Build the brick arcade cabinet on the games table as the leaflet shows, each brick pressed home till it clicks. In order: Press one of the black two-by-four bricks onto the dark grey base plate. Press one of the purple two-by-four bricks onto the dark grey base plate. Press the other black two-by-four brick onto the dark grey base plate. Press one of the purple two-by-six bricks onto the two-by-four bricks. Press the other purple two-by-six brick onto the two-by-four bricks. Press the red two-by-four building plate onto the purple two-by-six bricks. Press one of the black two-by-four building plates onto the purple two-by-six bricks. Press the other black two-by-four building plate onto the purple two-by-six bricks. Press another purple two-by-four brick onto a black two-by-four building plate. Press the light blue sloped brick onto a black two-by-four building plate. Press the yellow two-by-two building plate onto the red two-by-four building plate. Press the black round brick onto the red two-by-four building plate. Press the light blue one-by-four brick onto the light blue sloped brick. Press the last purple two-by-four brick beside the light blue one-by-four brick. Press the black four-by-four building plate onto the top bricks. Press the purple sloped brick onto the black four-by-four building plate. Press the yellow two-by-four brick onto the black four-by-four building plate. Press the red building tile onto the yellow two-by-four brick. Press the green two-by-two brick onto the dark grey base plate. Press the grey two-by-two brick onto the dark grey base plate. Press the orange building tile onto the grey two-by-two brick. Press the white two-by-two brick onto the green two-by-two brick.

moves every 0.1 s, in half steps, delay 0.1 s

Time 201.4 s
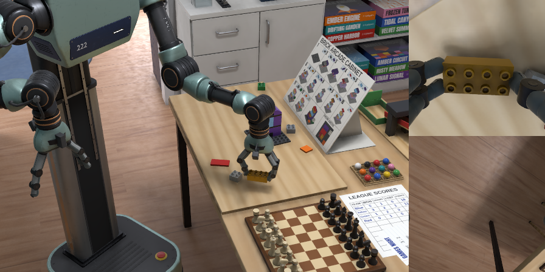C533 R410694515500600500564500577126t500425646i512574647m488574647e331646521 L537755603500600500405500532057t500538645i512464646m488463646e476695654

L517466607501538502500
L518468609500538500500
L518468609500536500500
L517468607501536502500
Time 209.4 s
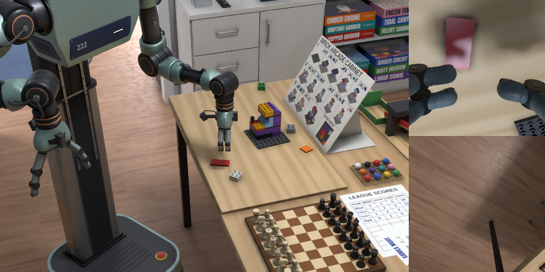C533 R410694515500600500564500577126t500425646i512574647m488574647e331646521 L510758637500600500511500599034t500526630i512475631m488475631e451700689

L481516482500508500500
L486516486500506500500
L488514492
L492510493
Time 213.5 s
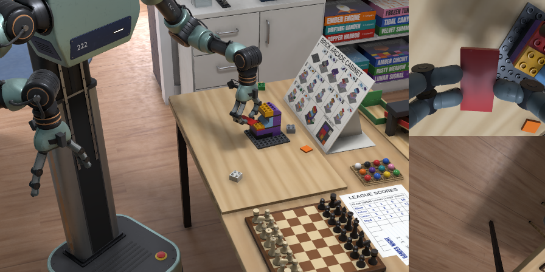C533 R410694516500600500564500577126t500425646i512574647m488574647e331646521 L534742662499600499577501564025t500523629i512480631m488480631e485675724

L565460568498546501500
L558478563498540501500
L537504542500524500500
L517522522500512500500
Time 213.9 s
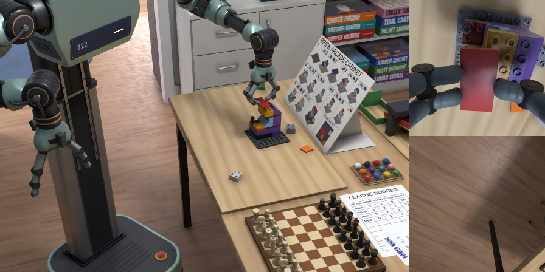C533 R410694516500600500564500577126t500425646i512574647m488574647e331646521 L547735675497600499593503538025t500523629i512480631m488480631e494660731

L506518508
hold
L498500501
hold
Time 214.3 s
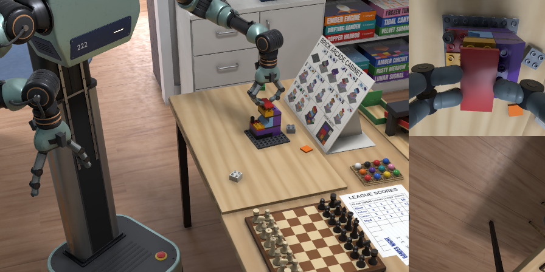C533 R410694516500600500564500577126t500425646i512574647m488574647e331646521 L549738677497600499594503535025t500523629i512480631m488480631e493663730

L497500502
L497504502500500497500
L496508501502500496500
L497510500
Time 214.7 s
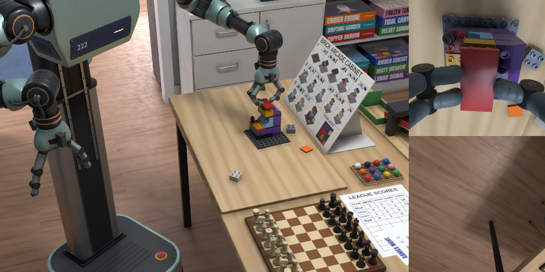C533 R410694516500600500564500577126t500425646i512574647m488574647e331646521 L549739677498600499594502535025t500523629i512480631m488480631e492663730

L497508500
L498506501
L498506501
L498504501
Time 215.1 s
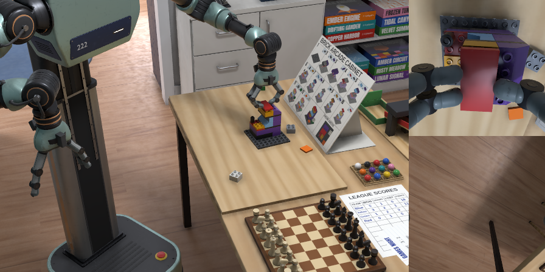C533 R410694516500600500564500577126t500425646i512574647m488574647e331646521 L548741677499600500594501535025t500523629i512480631m488480631e491666729

L498504501
hold
L498506501
hold
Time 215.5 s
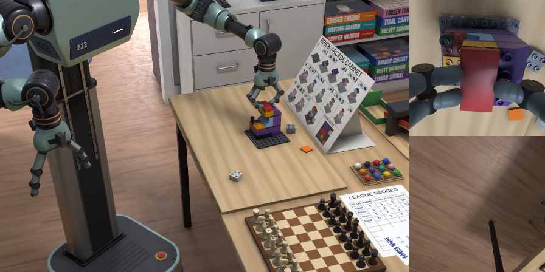C533 R410694516500600500564500577126t500425646i512574647m488574647e331646521 L548742677499600500594501535025t500523629i512480630m488480630e491666728

hold
L498504501
L498502501
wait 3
Lt500499500i500501500m500501500
Lt500499500i500501500m500501500
Lt500502500i500498500m500498500
Lt500503500i500497500m500497500
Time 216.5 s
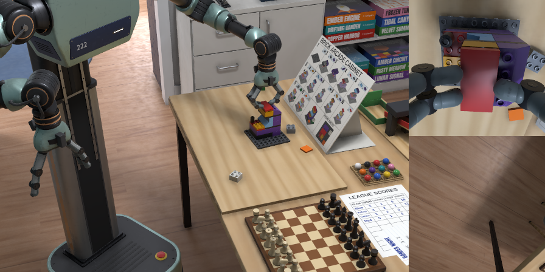C533 R410694516500600500564500577126t500425646i512574647m488574647e331646521 L548742677499600500594501535026t500523629i512480630m488480630e491666728

Lt500504500i500496500m500496500
hold
Lt500501500i500498500m500498500
Lt500499500
L498494501i500499500m500499500
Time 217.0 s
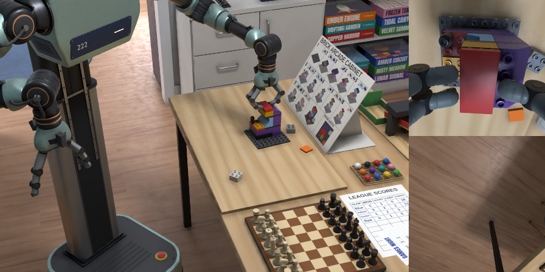C533 R410694516500600500564500577126t500425646i512574647m488574647e331646521 L548742677499600500594501535033t500527629i512476630m488476630e491666728

L498490501
L498488501
L501488502500500497500
hold
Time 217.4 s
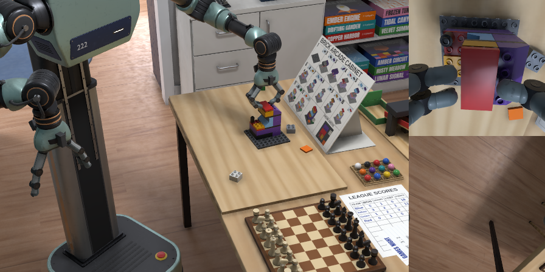C533 R410694516500600500564500577126t500425646i512574647m488574647e331646521 L548741677499600500594501535033t500526629i512476630m488476630e491664729

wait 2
L498498501
Lt500496500i500504500m500504500
Lt500488500i500512500m500512500
hold
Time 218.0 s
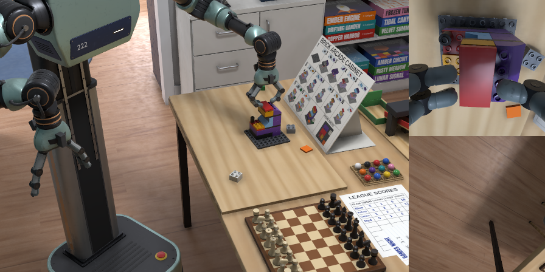C533 R410694516500600500564500577126t500425646i512574647m488574647e331646521 L549740677500600500594500535029t500523629i512477630m488477630e492664730

Lt500498499i500502499m500502499
Lt500503500i500502500m500502500
Lt500500501i500503500m500503500
Lt500498501
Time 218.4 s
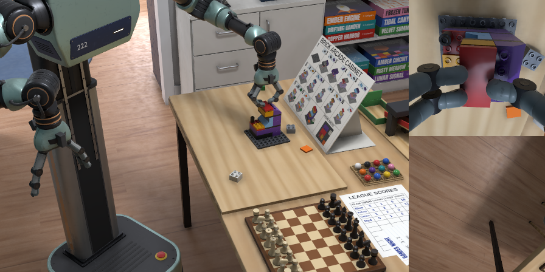C533 R410694516500600500564500577126t500425646i512574647m488574647e331646521 L549740677500600500594500535017t500518629i512485630m488485630e492664730

Lt500495500
Lt500495497i500504498m500504498
Lt500498500i500500501m500500501
Lt500498499i500502499m500502499
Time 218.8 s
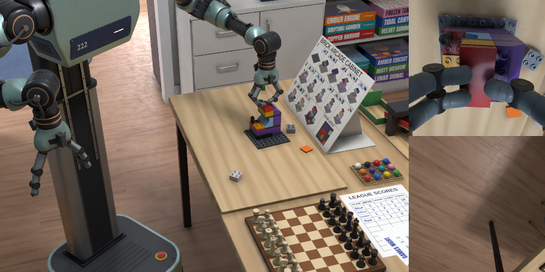C533 R410694516500600500564500577126t500425646i512574647m488574647e331646521 L549740677500600500594500535007t500513628i512489630m488489630e492664730

L498508501t500500501i500499501m500499501
L498520501
L498524501
L497528502i500498501m500498501
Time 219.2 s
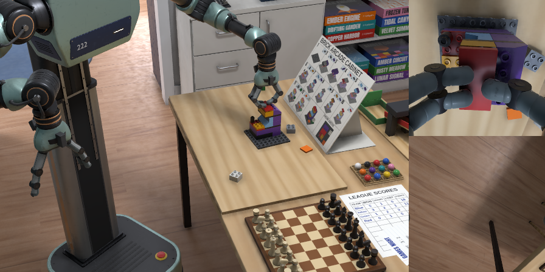C533 R409694516500600500564500577126t500425646i512574647m488574647e331646521 L549742677500600500594500535006t500512628i512489629m488490629e491666728

L498532501t500501502i500498502m500498502
L500530503
L500530503t500502503i500496503m500497503
L500528503t500500502i500499502m500499502
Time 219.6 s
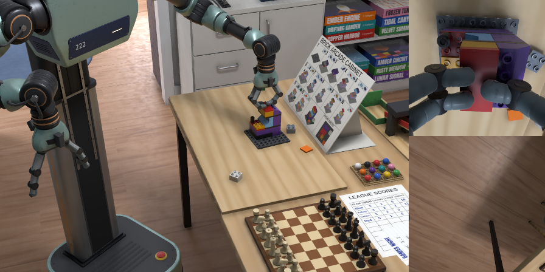C533 R409694515500600500564500577126t500425646i512574647m488574647e331646521 L549743677501600500594499534004t500512627i512490627m488490628e490668727

L500514503t500498501i500500502m500500502
L500500503t500496500i500502501m500502501
L500498503
hold
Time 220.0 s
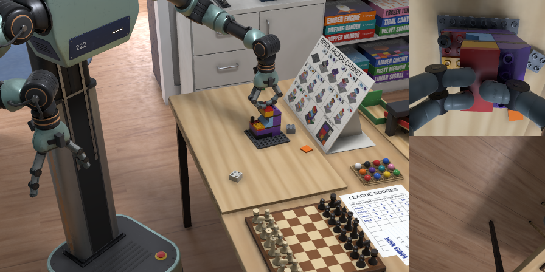C533 R410694516500600500564500577126t500425646i512574647m488574647e331646521 L549742677500600500594500535001t500509627i512491628m488491628e491667728

Lt500505503i500496503m500496503
Lt500505503i500495504m500494504
Lt500508503i500491504m500490504
L500498503t500516503i500483503m500483503
